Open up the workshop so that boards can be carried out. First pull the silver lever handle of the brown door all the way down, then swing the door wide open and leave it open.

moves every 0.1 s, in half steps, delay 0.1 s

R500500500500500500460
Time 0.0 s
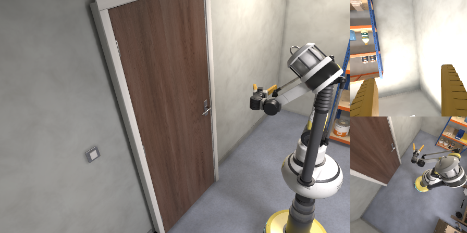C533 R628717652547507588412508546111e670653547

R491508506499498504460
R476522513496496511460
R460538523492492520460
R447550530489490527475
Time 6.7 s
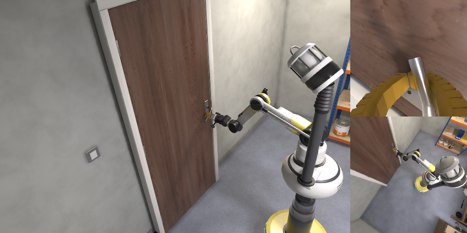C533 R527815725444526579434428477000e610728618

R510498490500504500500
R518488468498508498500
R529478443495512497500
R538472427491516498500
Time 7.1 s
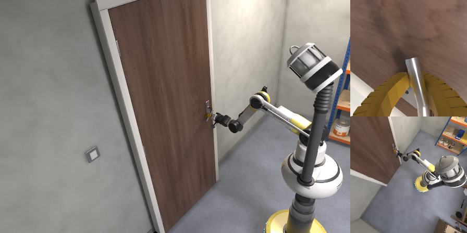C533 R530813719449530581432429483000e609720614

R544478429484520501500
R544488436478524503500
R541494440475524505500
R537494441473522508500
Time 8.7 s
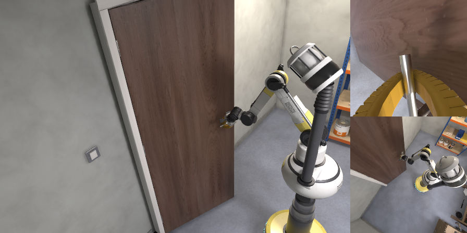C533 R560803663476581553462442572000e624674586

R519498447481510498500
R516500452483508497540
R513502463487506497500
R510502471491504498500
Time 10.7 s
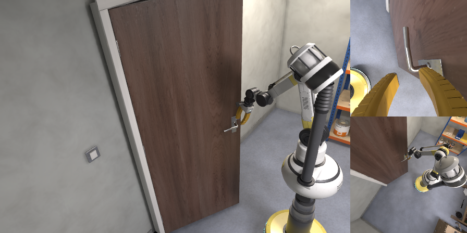C533 R590780648469595509462479590040e655657570

R589492561470492511500
R571498573471492508500
R557498588473492506500
R533498597475494505500
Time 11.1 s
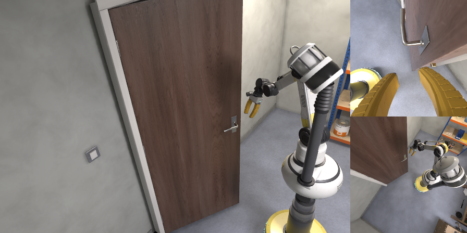C533 R606779663463592486457496590040e657662586

R512498604475494507500
R485500603477494507500
R466500599479496507500
R445500587481496506500
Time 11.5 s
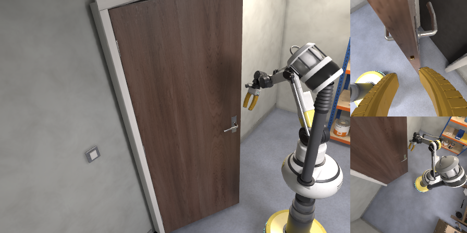C533 R604778686459585468453511588040e654679610

R430502574485496505500
R412502555487496505500
R401500535487498507500
R404500508491500506500
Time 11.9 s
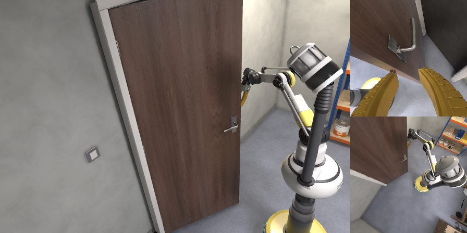C533 R586778699458579456450520584040e645700625

R413500486493500504500
R435500465497500503500
R455500452498500502500
R481498449
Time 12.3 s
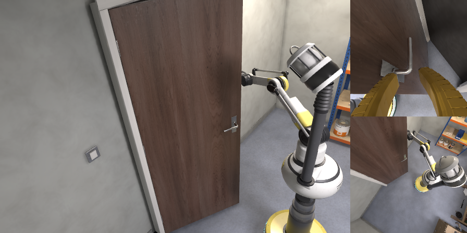C533 R571778692457577453449522583040e639701623

R502498453
R514500458500500502500
R520500457
R526500448500496500500
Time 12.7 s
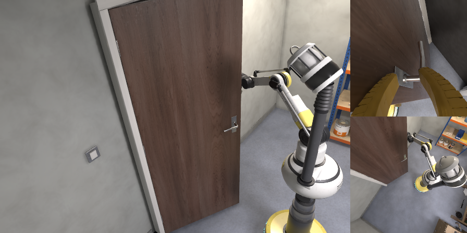C533 R573778682456577454449521583039e641691617

R531500434500494500500
R538498416500494502500
R538498408500494502500
R537500402500494502500
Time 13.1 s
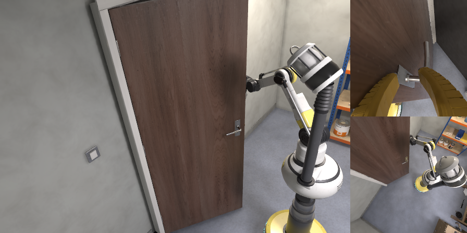C533 R581778665456577453446520582040e645679607

R532498399502492502500
R529498396502492502500
R525500397500492502500
R519500398500492502500
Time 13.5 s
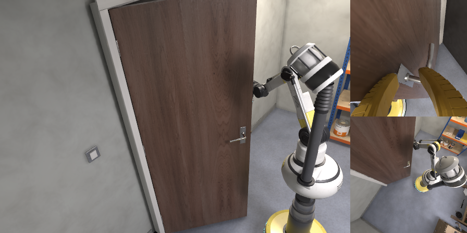C533 R587778643457577453442516580040e649668594

R515500395502492502500
R512498391504494501500
R510498392504494499500
R506500392504492499500
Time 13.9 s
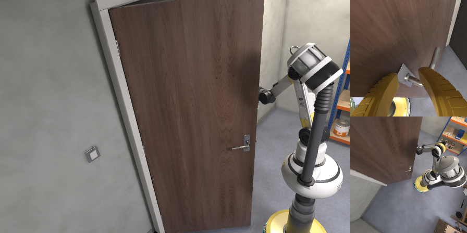C533 R590778619458578454439513578040e653660579

R502500393504492501500
R498500394506494501500
R496500395506494501500
R492500393506494501500
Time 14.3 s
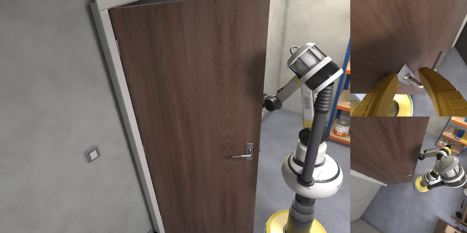C533 R590778595460580456435509575040e658655563

R488500396506494501500
R486500397506494501500
R482498395506494501500
R478498394506494501500
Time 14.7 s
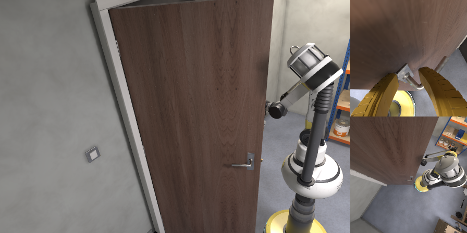C533 R587778572463583459431505573040e666653550

R476498395504494501500
R472498398504496501500
R468498398504496501500
R466498399504494501500
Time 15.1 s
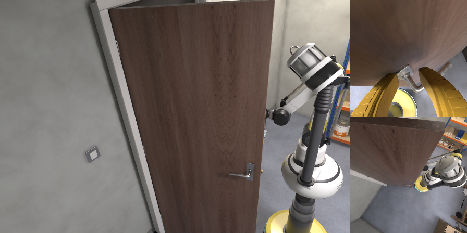C533 R582779549465586463429501570040e675653545

R462500400504494501500
R458498400504494501500
R457498401504494501500
R455498403502494502500
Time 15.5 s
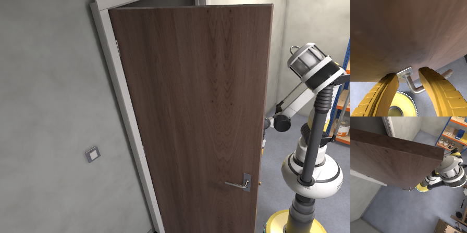C533 R574779528467588466426498567040e673653547

R454498410502494502500
R454498420502496502500
R456498426500496502500
R459498433500496502500
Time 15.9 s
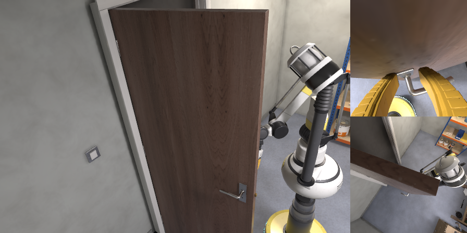C533 R565779509468589468423495564040e663653546

R461500441500496502500
R462500447500496502500
R466500456
R471498461500498502500
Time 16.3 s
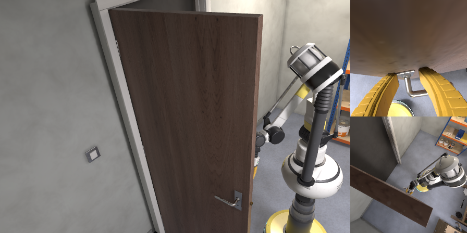C533 R557779497467589469422493562040e654654542

R479498468
R482500475500498502500
R486500481
R492500490
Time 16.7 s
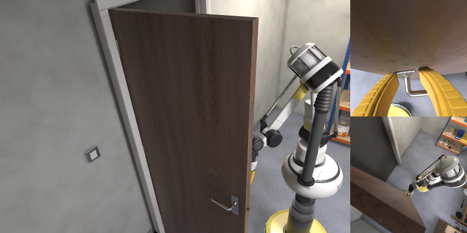C533 R553779492467589469421492561040e651655540

hold
hold
hold
R505494522
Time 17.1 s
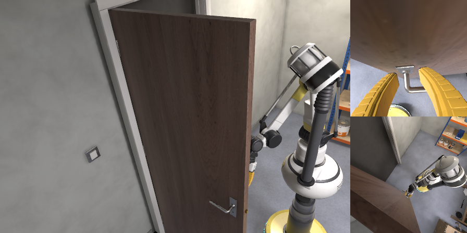C533 R553779491467589469421492561040e650655540

R510490547500500500540
R517486572500500500540
R520484584500500500540
R521482590500500500540
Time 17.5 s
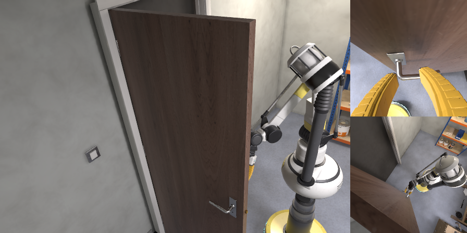C533 R556776505467589468421492561061e658653545

R523482587500500500540
R517486572502500500530
R513492550
R505496523
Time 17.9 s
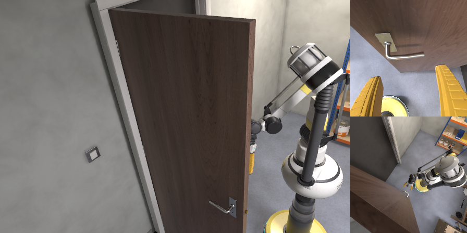C533 R560772521467589468421493561111e666653547

hold
hold
hold
hold
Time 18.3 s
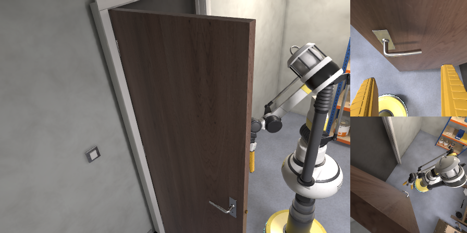C533 R560772522467589469421492561111e667653547

hold
hold
hold
hold
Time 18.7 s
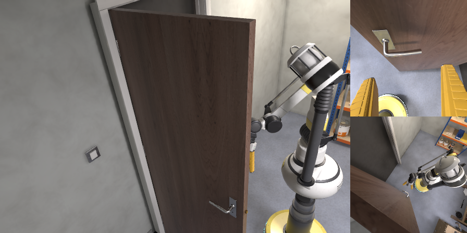C533 R560772522467589469421492561111e667653547

hold
hold
hold
hold
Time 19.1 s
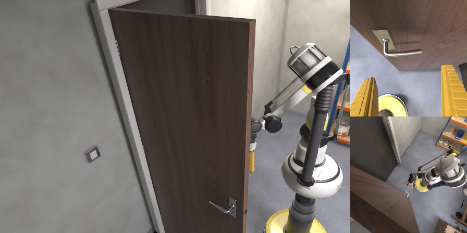C533 R560772522467589469421492561111e667653547

done
